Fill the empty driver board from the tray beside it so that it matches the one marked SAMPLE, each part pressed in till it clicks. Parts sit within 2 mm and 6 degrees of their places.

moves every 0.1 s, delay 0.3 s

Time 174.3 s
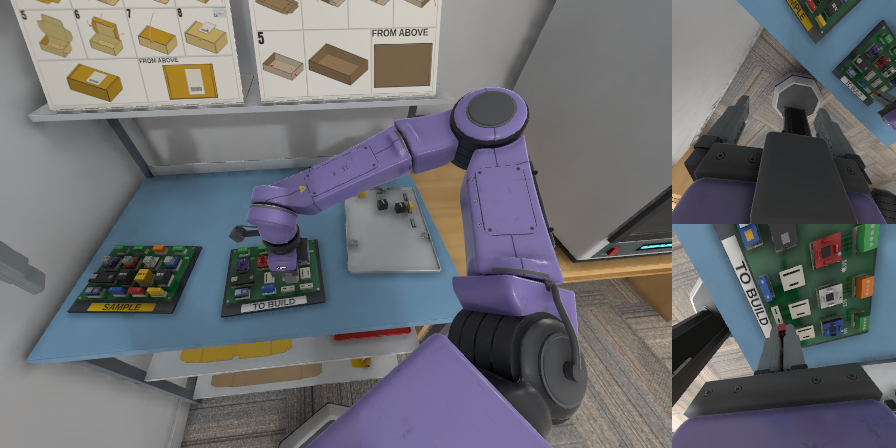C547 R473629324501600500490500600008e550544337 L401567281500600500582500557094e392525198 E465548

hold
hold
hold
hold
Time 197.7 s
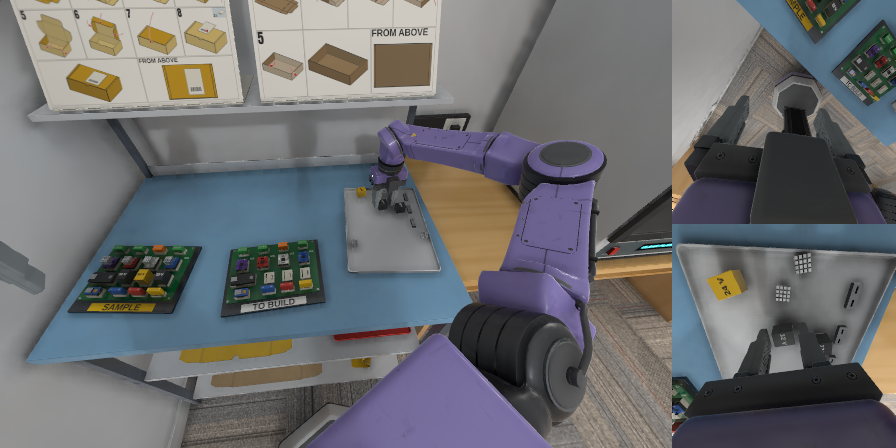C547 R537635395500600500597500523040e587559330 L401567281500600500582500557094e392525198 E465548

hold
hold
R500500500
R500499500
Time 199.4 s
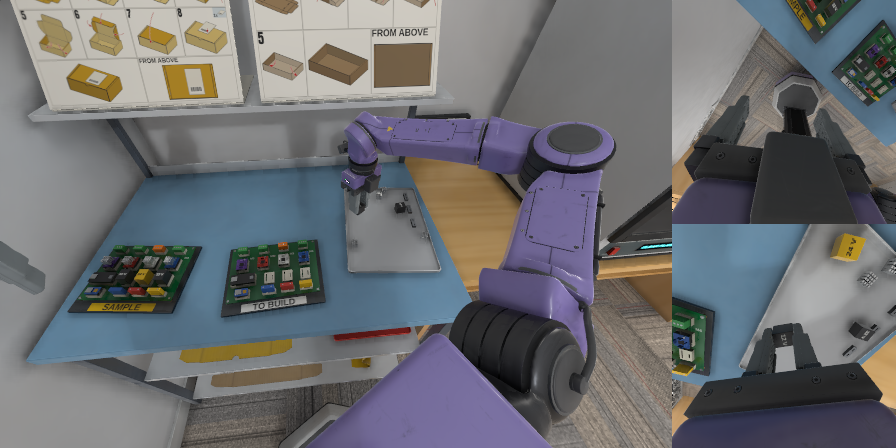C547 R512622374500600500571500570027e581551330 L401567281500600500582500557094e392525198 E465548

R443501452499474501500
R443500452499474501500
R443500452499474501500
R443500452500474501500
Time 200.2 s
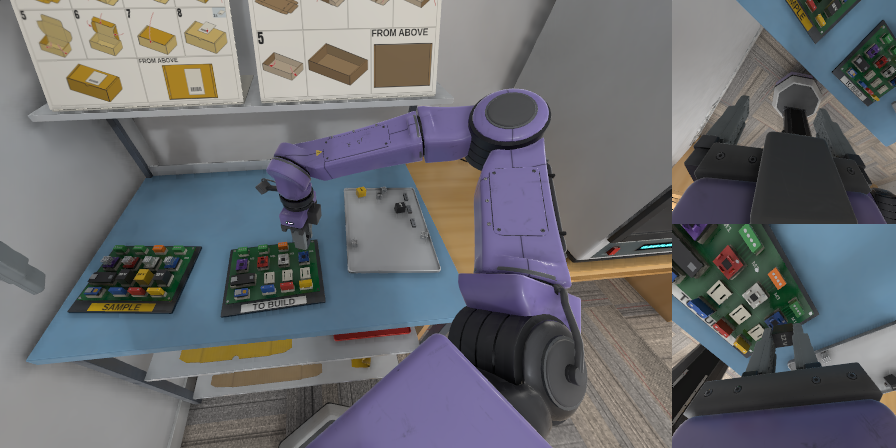C547 R474622342501600500517500598027e556543336 L401567281500600500582500557094e392525198 E465548

R469519474499477501500
R483519485500484501500
R492513494500491501500
R497507499
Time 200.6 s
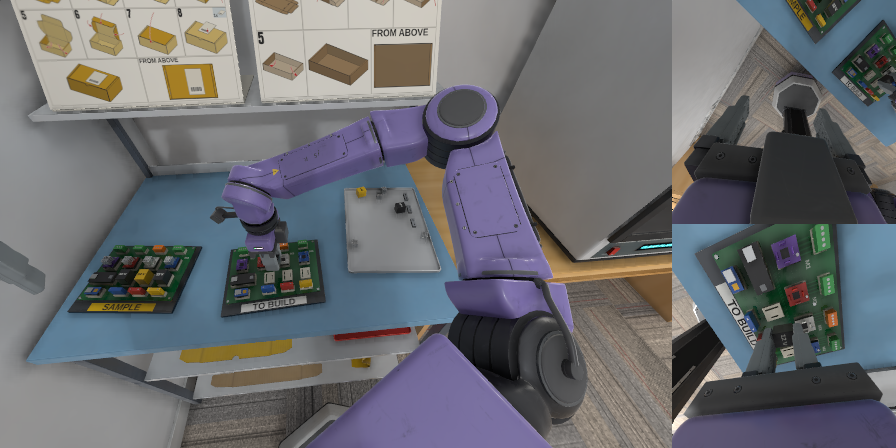C547 R462626332501600500493500600027e541543336 L401567281500600500582500557094e392525198 E465548

hold
hold
hold
hold
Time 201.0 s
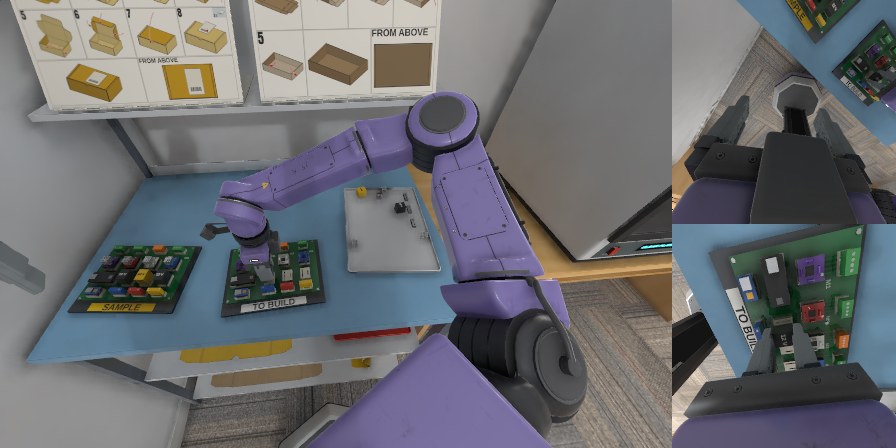C547 R459629331500600500485500599027e538545336 L401566281500600500582500557094e392525198 E465548

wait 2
R500501499
R499503499
R499505499
R499507500
R500512500
R500516500
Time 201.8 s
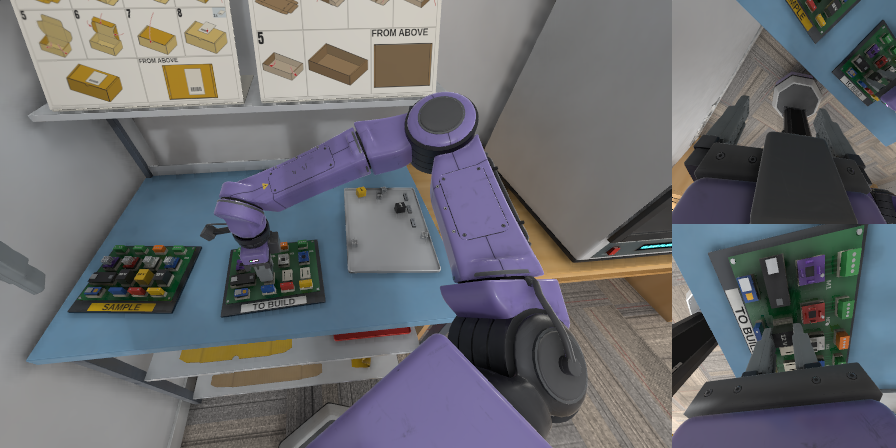C547 R459630330500600500485500599027e537545336 L401567281500600500582500557094e392525198 E465548

R500516500
R500514500
R500505500
R500500500500500499500
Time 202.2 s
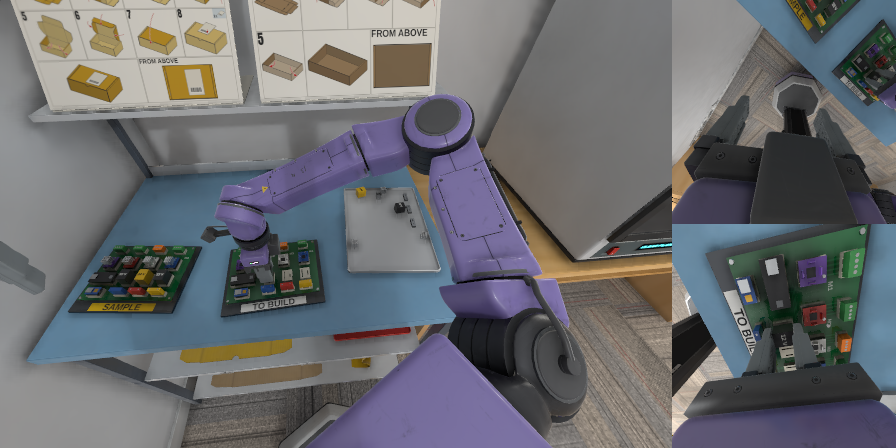C547 R459632331500600500485500599027e536547337 L400566281500600500582500557094e391525199 E465548

R500499500
hold
hold
hold
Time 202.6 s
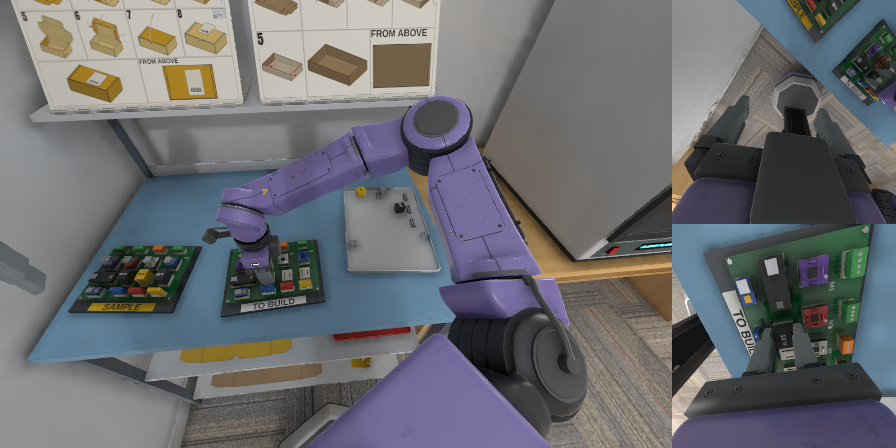C547 R459632330500600500485500599027e537546337 L401567281500600500582500557094e392525198 E465548

hold
R500499500500500500510
R500499500500500500507
hold
hold
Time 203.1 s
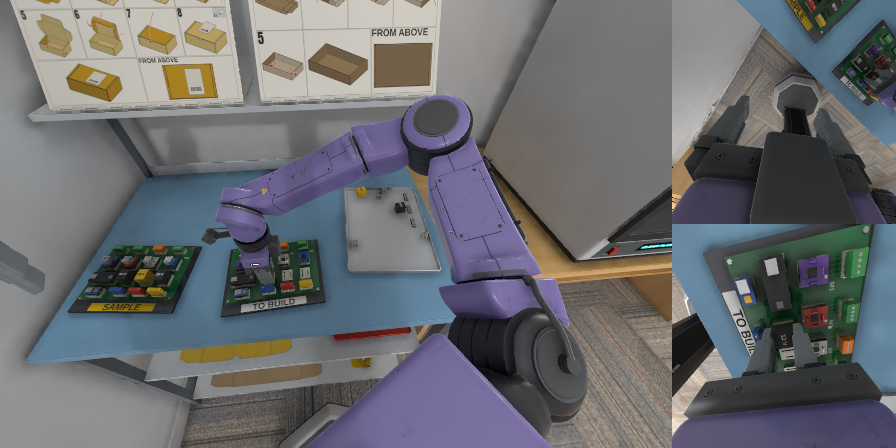C547 R459632330500600500485500599027e537546337 L401566281500600500582500557094e392525198 E465548

R501499500
R500493500
R501486501
R504479505
R510477513500499500500
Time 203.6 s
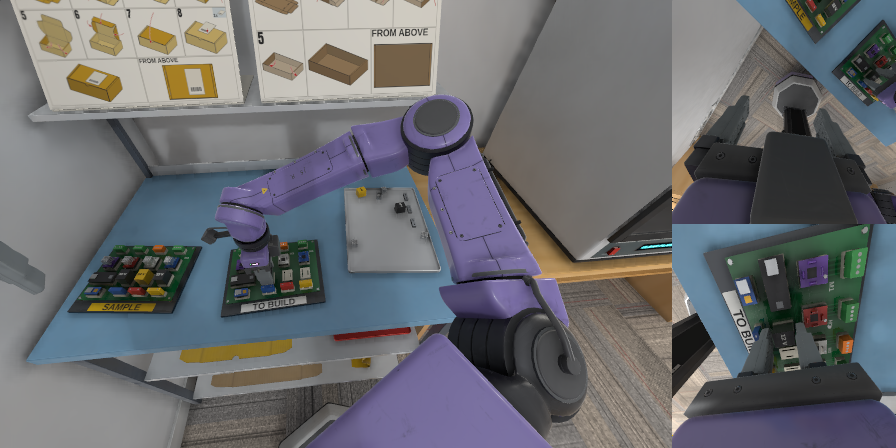C547 R459632330500600500485500599034e537546337 L401567281500600500582500557094e392525198 E465548

R522482527500498500500
R533490541500497500500
R540497551500497500500
R543500555500497500500
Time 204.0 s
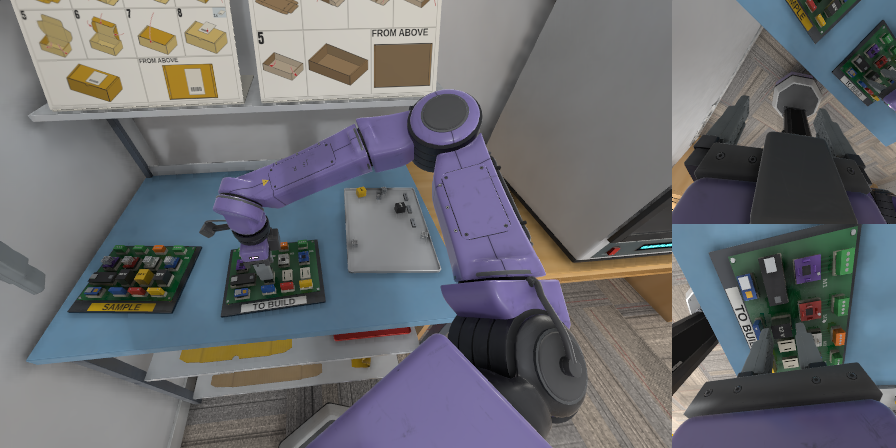C547 R461626333500600500485500599034e541543336 L401567281500600500582500557094e392525198 E465548

R544501556500497500500
R544501555500496499500
R544500556500496499500
R544500556500496499500
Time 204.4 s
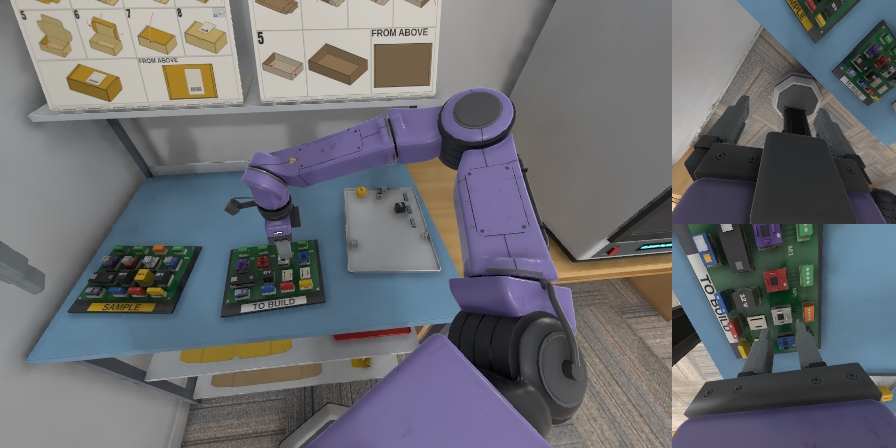C547 R475624350500600500481500598034e554545336 L401567281500600500582500557094e392525198 E465548

R544500556500497500500
R544501556500497500500
R544501555501497500500
R544501556502497500500
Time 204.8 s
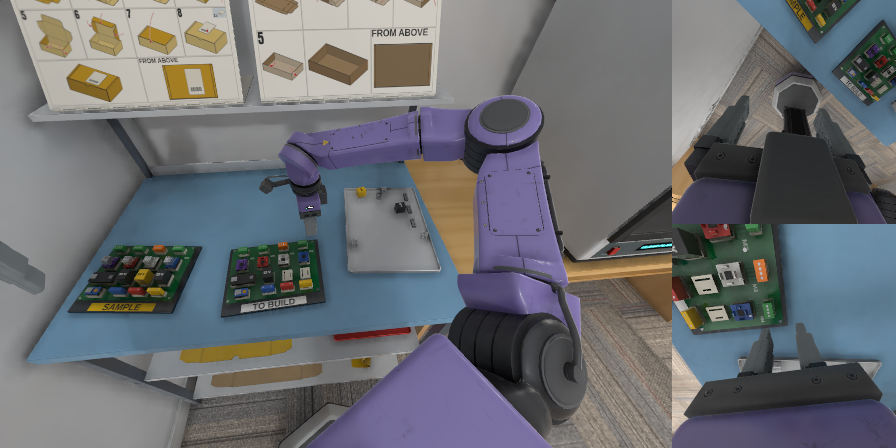C547 R487624366500600499477501597034e563547336 L401567281500600500582500557094e392525198 E465548

R544501556506497500500
R544501556510497500500
R544502555516496500500
R543504554521496501500
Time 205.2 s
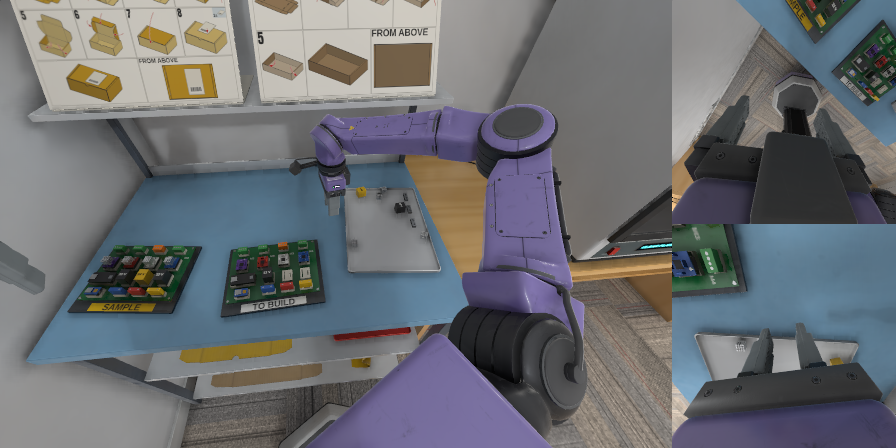C547 R503625386499600501474499596034e568550336 L401567281500600500582500557094e392525198 E465548

R537509547519496501500
R529513538515497501500
R519514525508497500500
R510513514503497499500
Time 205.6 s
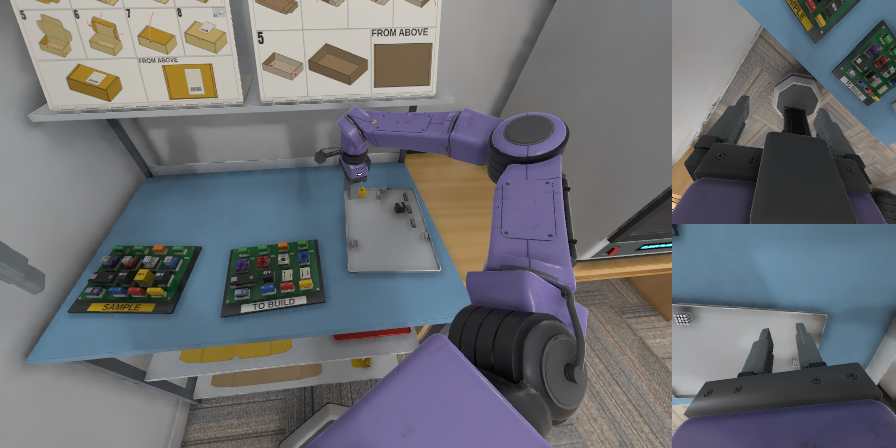C547 R515626401499599516470484594034e575553334 L401567281500600500582500557094e392525198 E465548

R504509506
hold
hold
hold
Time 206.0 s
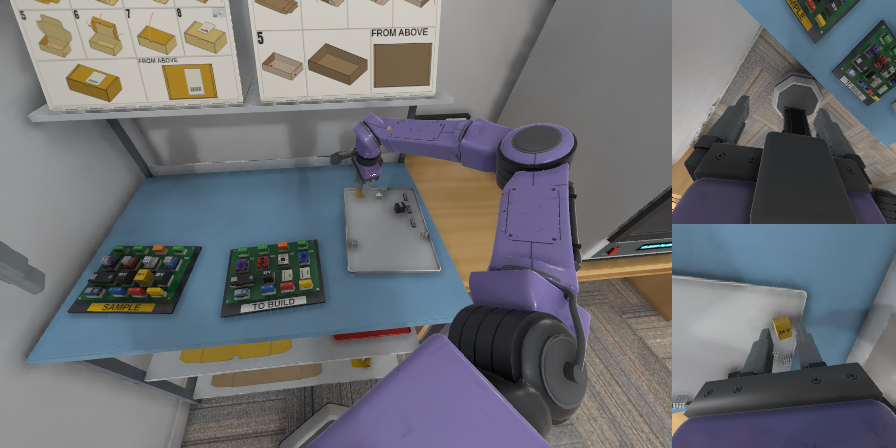C547 R522630409498597525467476591034e576555334 L401567281500600500582500557094e392525198 E465548

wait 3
R499501499498500500500
R499503499497500500500
R499505500496500500500
R499507500495501500500
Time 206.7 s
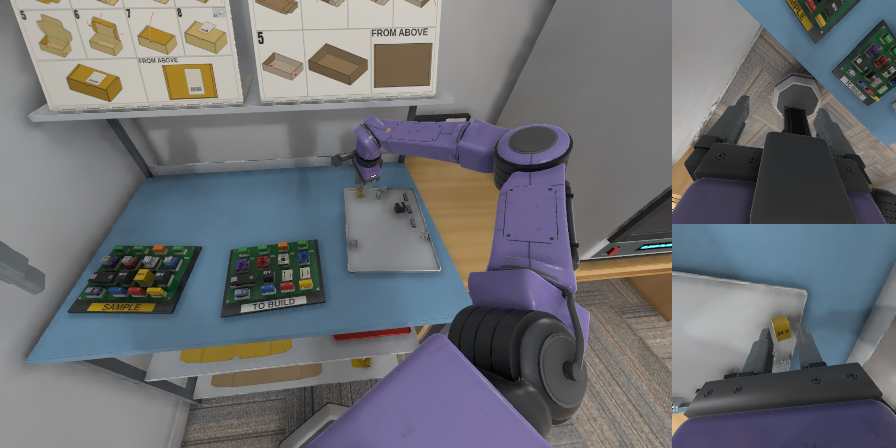C547 R522631409498597525466476591034e576556334 L401567281500600500582500557094e392525198 E465548

R500509500492500499500
R500509500488500499500
R501508500484500498500
R500506500483500499500
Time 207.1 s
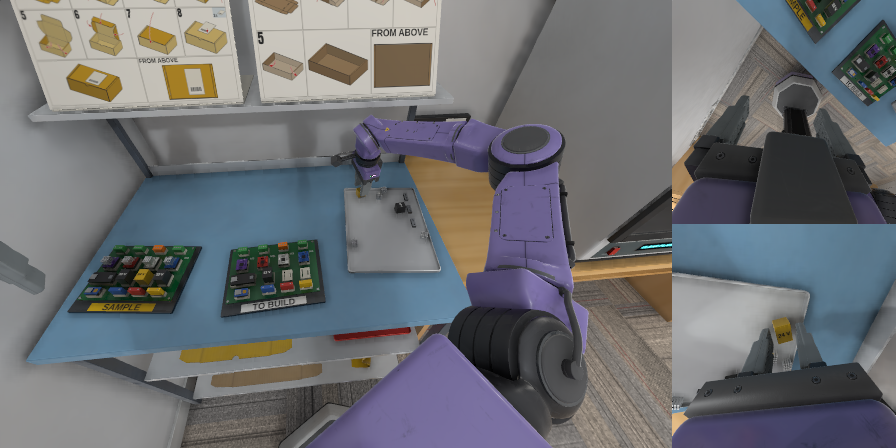C547 R521633409498598519467481592034e573556336 L401567281500600500582500557094e392525198 E465548

R499503500487500499500
hold
R499500499497500500500
R500500499499500500466
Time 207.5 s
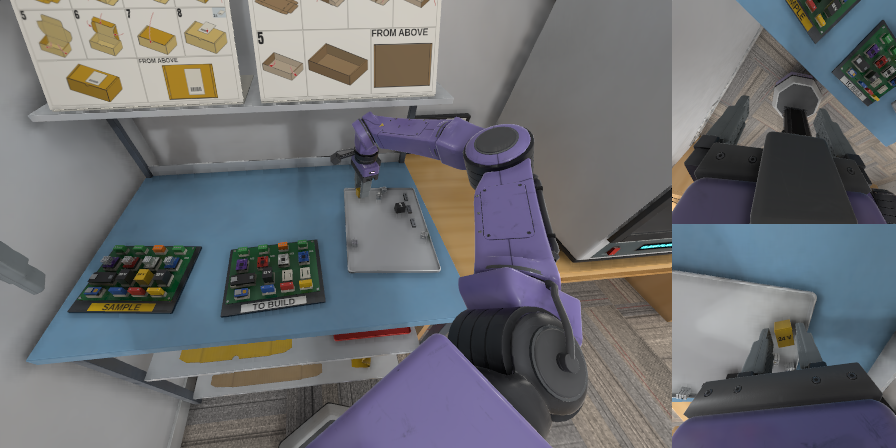C547 R522635409500600502466498594034e564558339 L401567281500600500582500557094e392525198 E465548

hold
hold
hold
R500499501501500500500
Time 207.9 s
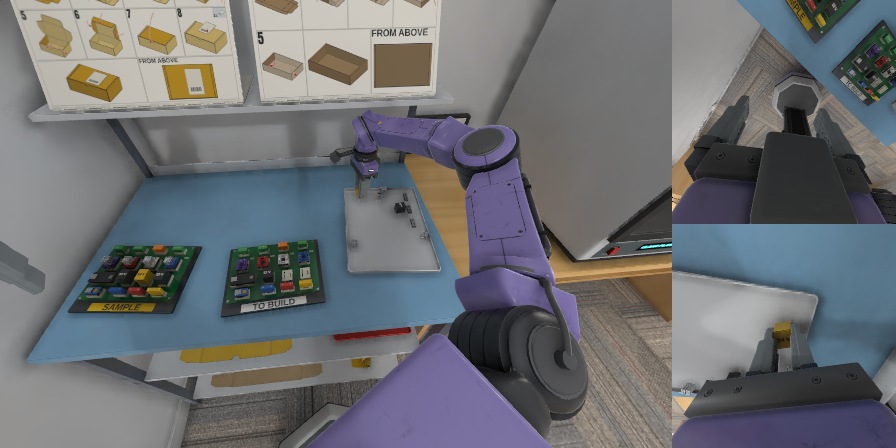C547 R521635409500600499466501594021e562559340 L401566281500600500582500557094e392525198 E465548

R501497501507502501500
R501493500513504501500
R501490499518505502500
R499486498519506503500
R495478492515511504500
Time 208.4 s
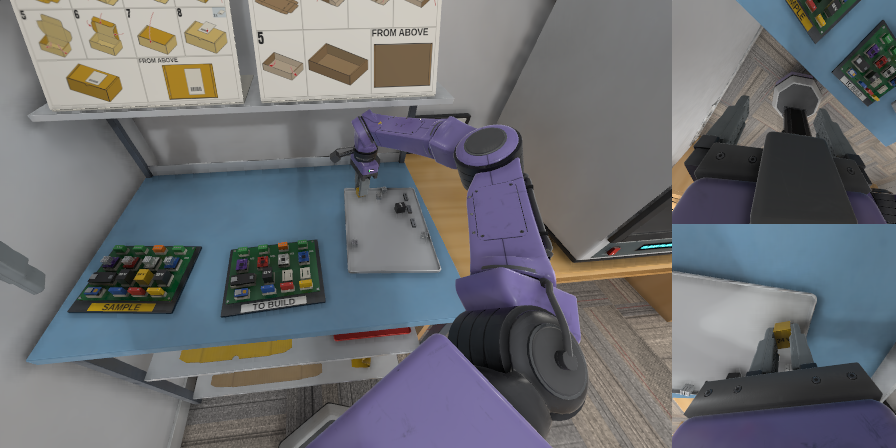C547 R522635409500600505468495595021e566558338 L401567281500600500582500557094e392525198 E465548

R490470486510516505500
R487471481503518504500
R486478479497517503500
R486486479493515502500
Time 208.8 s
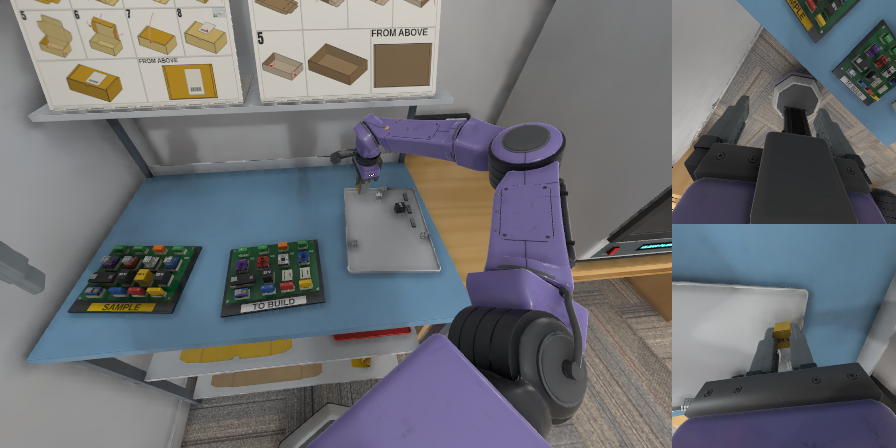C547 R520629408498597523478477595021e576554334 L401566281500600500582500557094e392525198 E465548

R485491479490513502500
R485494479489513501500
R485496478489512501500
R486497477489513500500
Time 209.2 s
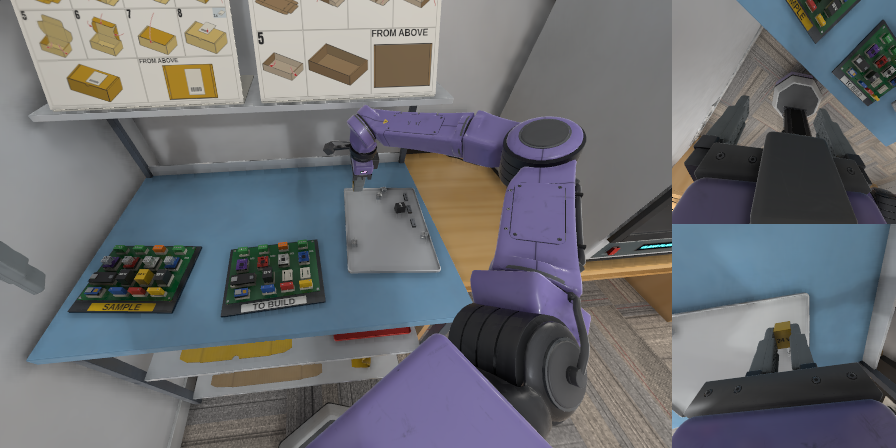C547 R516623401498598519497481598021e576552333 L401567281500600500582500557094e392525198 E465548

R484498475489513500500
R481499470490517500500
R476500463492520500500
R473500458495524501500
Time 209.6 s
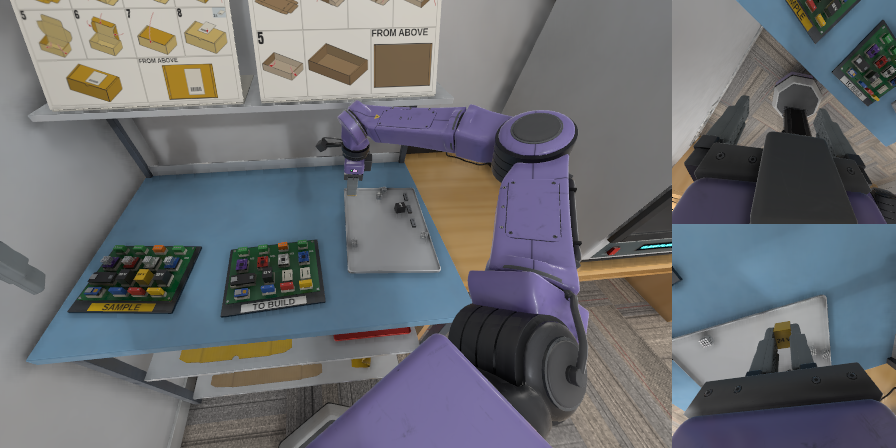C547 R511621394500600507511493599021e572550334 L401567281500600500582500557094e392525198 E465548

R471499455497525501500
R470499454499526501500
R470500454499525500500
R471500455499526500500
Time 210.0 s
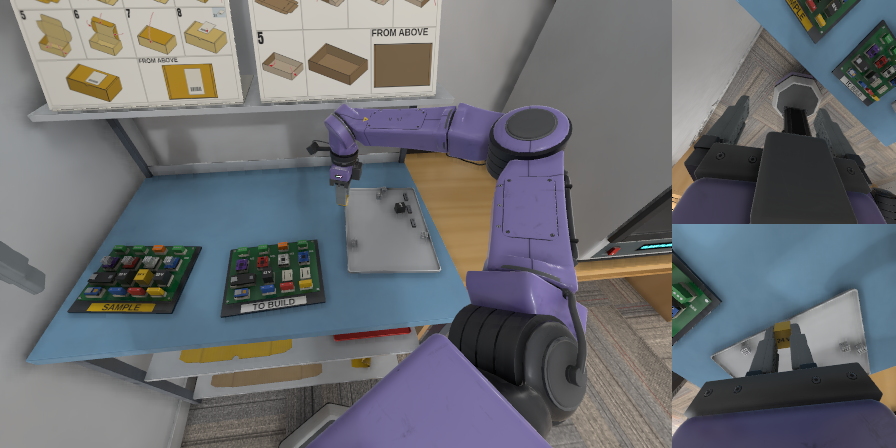C547 R503621382500600500534500594021e570549334 L401567281500600500582500557094e392525198 E465548

R470500455499526500500
R471500454499526500500
R470500454500526500500
R471500454500525500500
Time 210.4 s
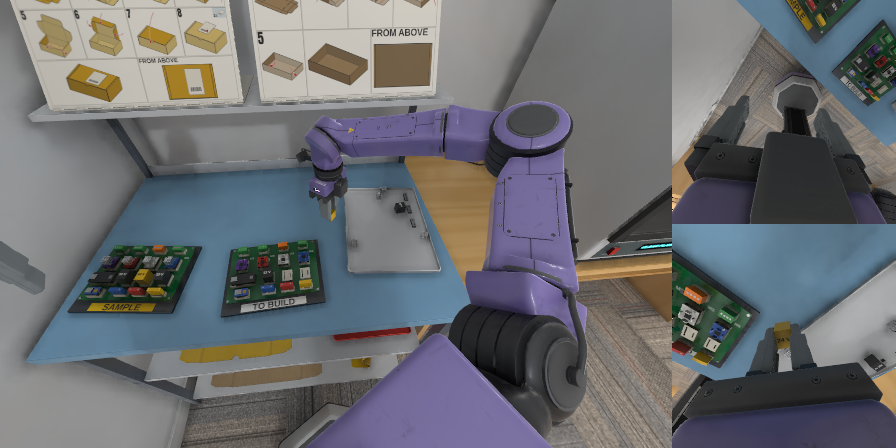C547 R494621367500600500559500580021e568547334 L401567281500600500582500557094e392525198 E465548

R471500455500526500500
R471500455500526500500
R470501455500526501500
R471504455500526501500
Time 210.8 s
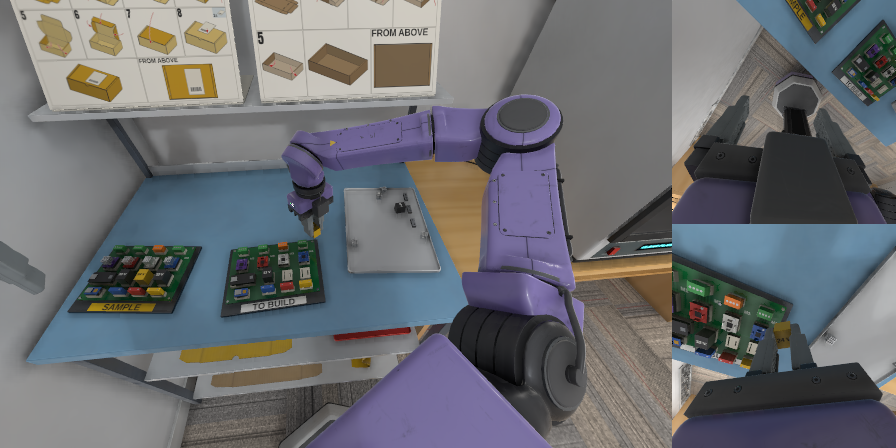C547 R484621353500600500580500561021e563545335 L401567281500600500582500557094e392525198 E465548

R472509456499525501500
R477517464499525500500
R483522474499523500500
R491520485500517500500
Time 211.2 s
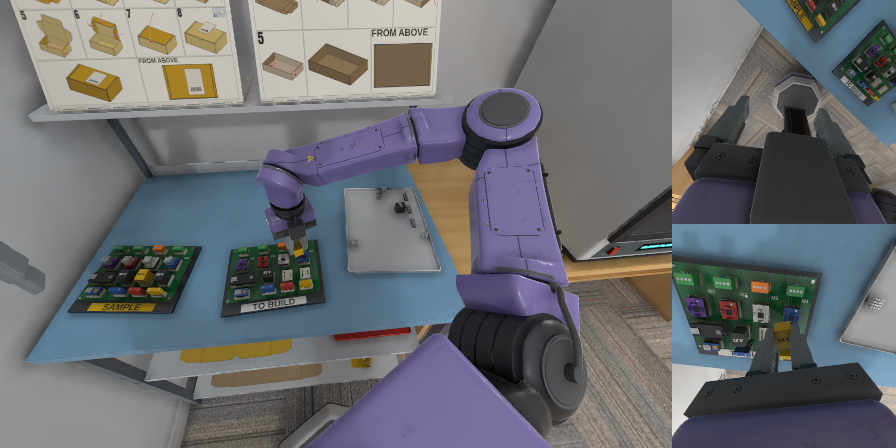C547 R475623339500600501593500535021e555544336 L401567281500600500582500557094e392525198 E465548

R496514494
R499507498
hold
hold
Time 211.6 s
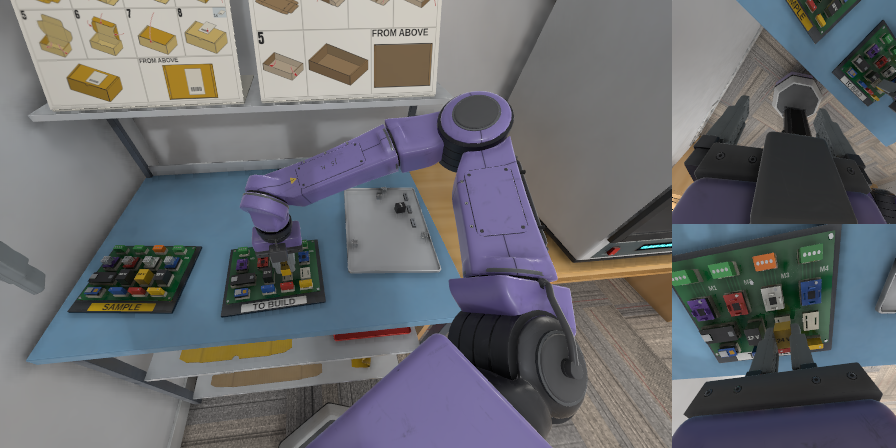C547 R470629332500600500599500515021e549545337 L401567281500600500582500557094e392525198 E465548

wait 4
R501502500
R501503501
R501505501
R500507501
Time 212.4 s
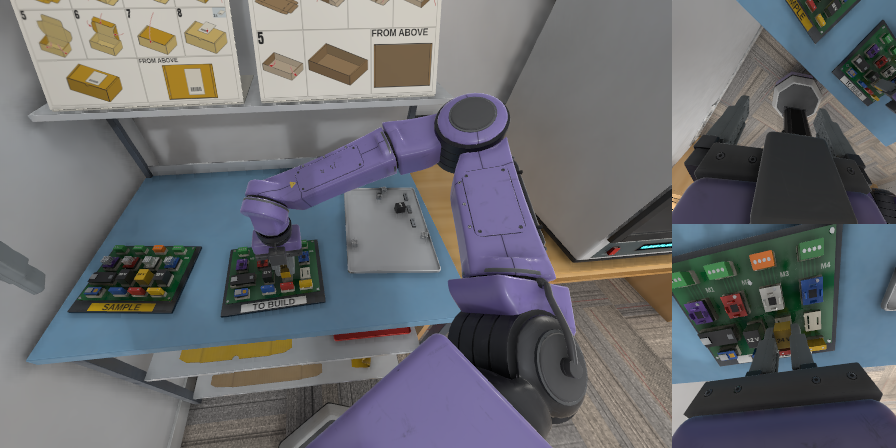C547 R470629332500600500599500515021e549546337 L401567281500600500582500557094e392525198 E465548

R500512500
R500517500
R500516500
hold
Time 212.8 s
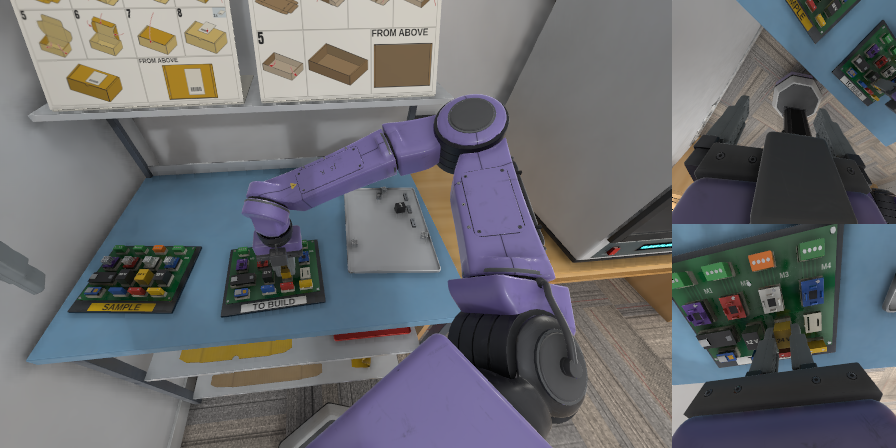C547 R470631332500600500599500515021e549547338 L401567281500600500582500557094e392525198 E465548

R500505500
R500500500
R501499500
hold
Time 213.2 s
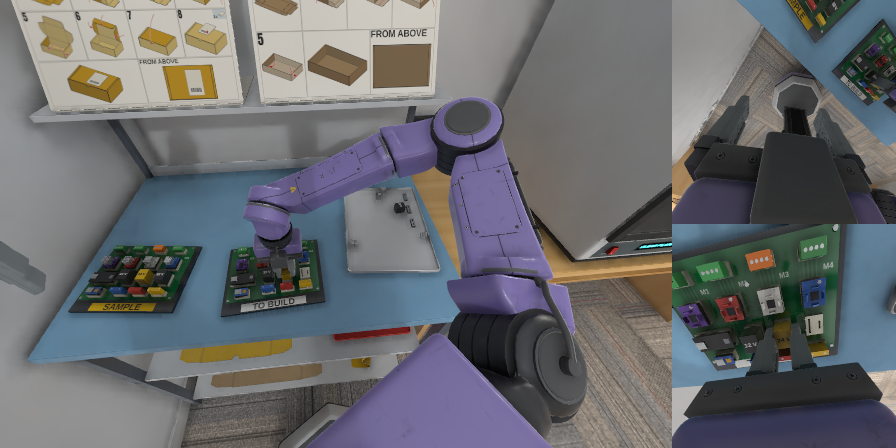C547 R470633333500600501599500515021e548547339 L400567281500600500582500557094e391525199 E465548

hold
R500499500
hold
hold
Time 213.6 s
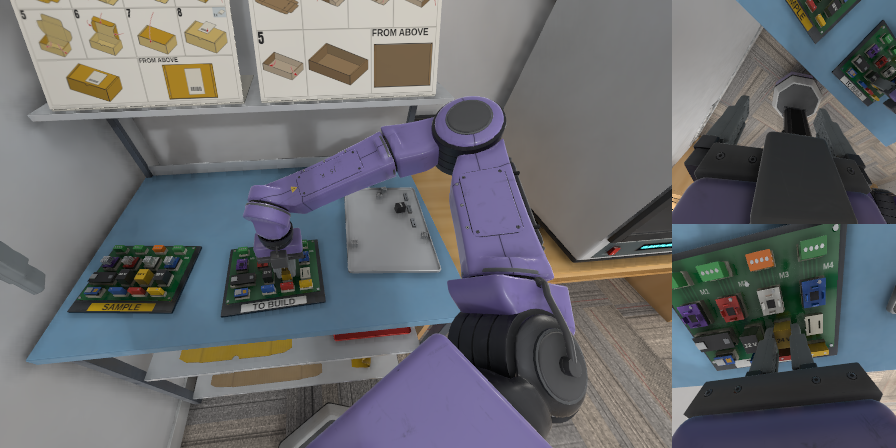C547 R470632332500600500599500515021e549547338 L401566281500600500582500557094e392525198 E465548

R500499500500499500510
R500499500500499500509
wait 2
R500496500
R500490500
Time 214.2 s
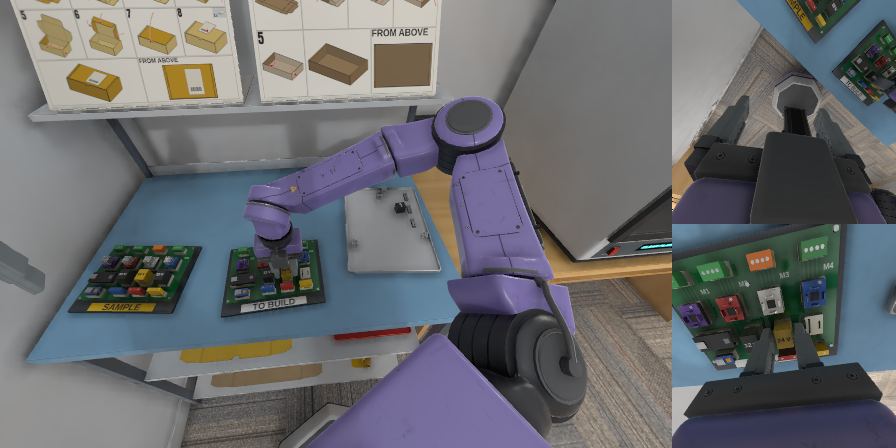C547 R470632332500600500599500515030e548547338 L401566281500600500582500557094e392525198 E465548

R502481502
R506473504
R517473512500500500510
R532481523
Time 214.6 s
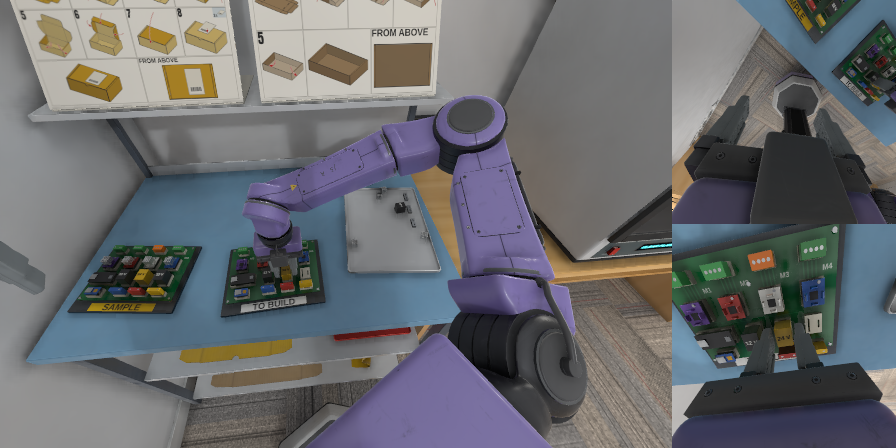C547 R470630332500600500599500516030e549546337 L401567281500600500582500557094e392525198 E465548

R546492534
R554498540
R557501542
R558501542500499499500
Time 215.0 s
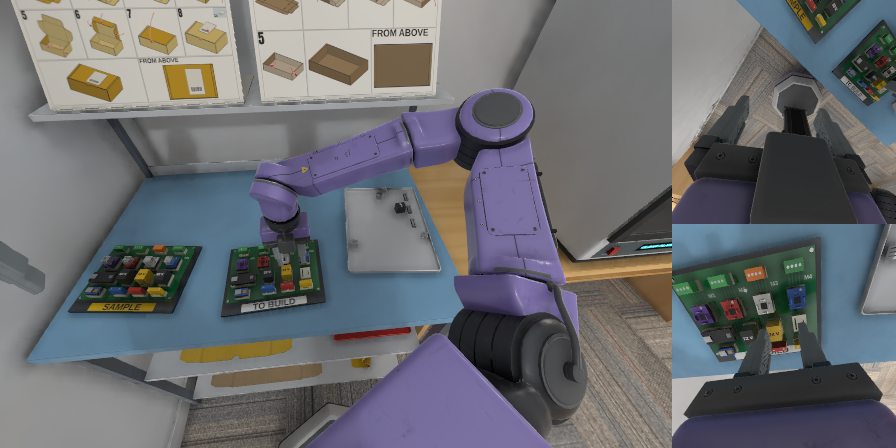C547 R478623338499600500599501516040e559544336 L401567281500600500582500557094e392525198 E465548

R558501542
R558501543500499499500
R558501543
R558502543500499499500
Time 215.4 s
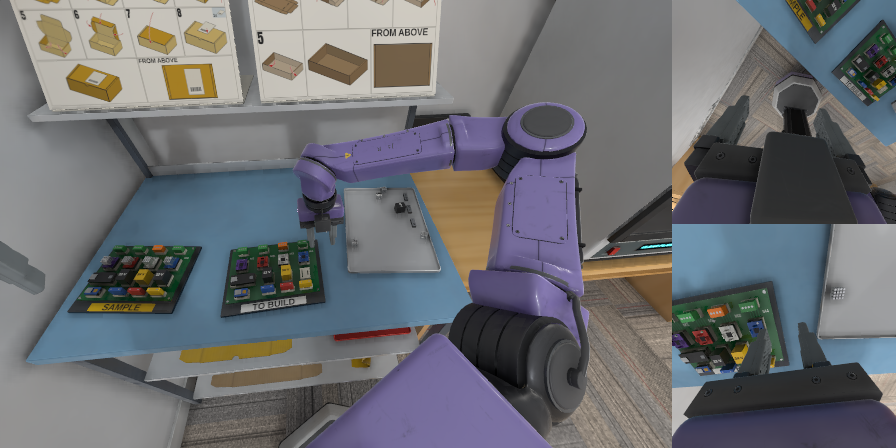C547 R496623351499600500599501516040e576549332 L401567281500600500582500557094e392525198 E465548

R558502543
R558501543
R559501543
R559501543501499499500
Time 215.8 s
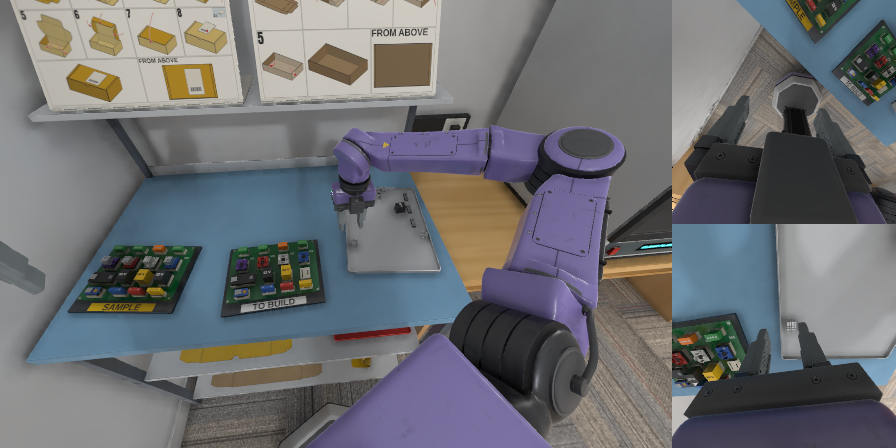C547 R515623365499600500599501517040e589555327 L401566281500600500582500557094e392525198 E465548

R559503543
R558505543
R553510539500499499500
R544515533
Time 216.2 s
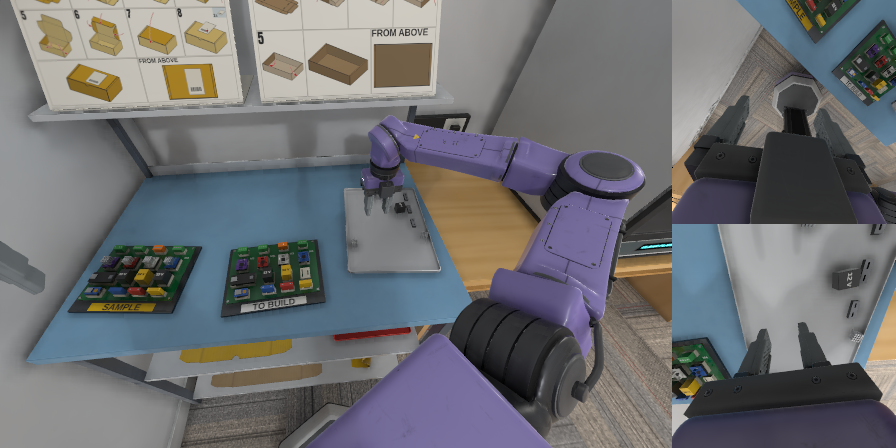C547 R533624378499600500598501518040e596561323 L401567281500600500582500557094e392525198 E465548

R532519523
R519517514
R509512507
hold
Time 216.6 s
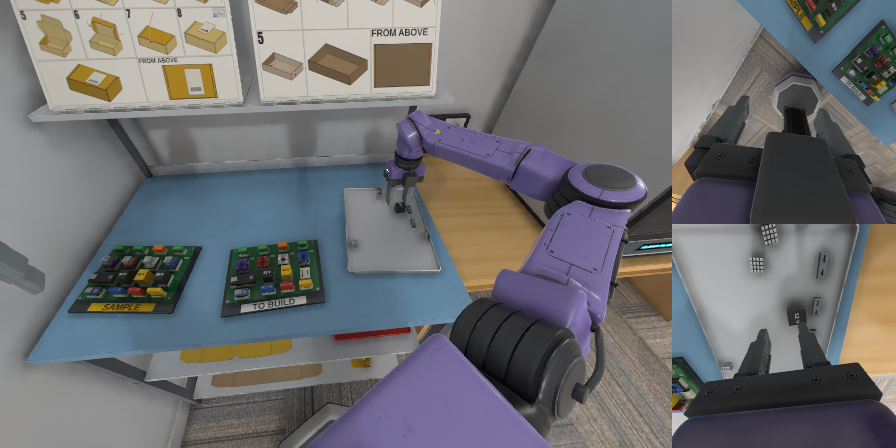C547 R548628389499600499598501519040e597564322 L401566281500600500582500557094e392525198 E465548

hold
R500501500
hold
hold
